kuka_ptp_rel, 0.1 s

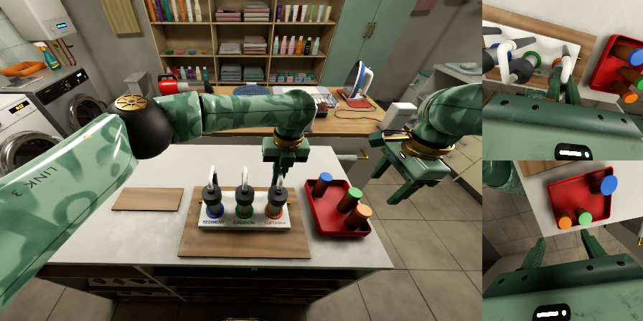R joints 130 68 -132 116 126 -93 161, 394 -353 231, 0 0 -100, 100 -1 0, 68. L joints 96 -11 -100 60 126 -98 101, 468 -109 190, 1 0 -100, -1 -100 0, 11. Torso joints 411. Base. Head 0 45. Camera 124 0 590, 71 1 -71, 1 -100 0

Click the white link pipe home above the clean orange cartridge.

L: PTP_REL {A1 -0.34, A2 0.00, A3 -0.12, A4 -0.08, A5 -0.38, A6 0.27, A7 -0.16}
L: GRIP(0.0)
